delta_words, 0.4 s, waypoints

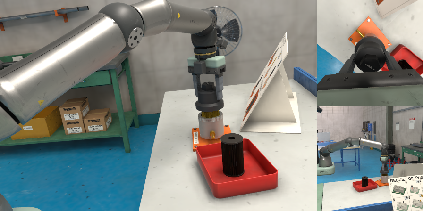R 121 306 934, 0 100 0, 73 0 -69, 70. Base. Camera 1315, -4 33 94, 99 13 0

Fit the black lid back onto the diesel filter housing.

R down 28 near 1 ccw 1 close 10
